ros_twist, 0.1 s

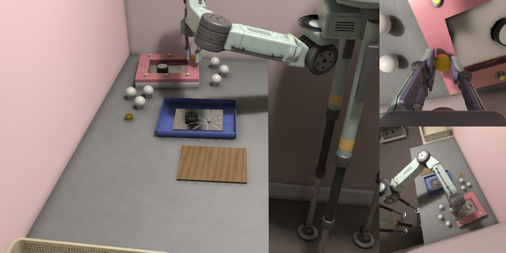R 653 -221 82, 0 1 -100, 98 -22 -1, 25. Base. Camera 433 1373 860, 12 -81 -57, -99 -14 -2

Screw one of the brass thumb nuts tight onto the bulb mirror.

twist: {linear: {x: 0.000, y: 0.000, z: 0.000}, angular: {x: 0.00, y: 0.00, z: 0.00}}
gripper: {position: 0.018}
cmd_vel: {linear: {x: 0.000, y: 0.000}, angular: {z: 0.00}}
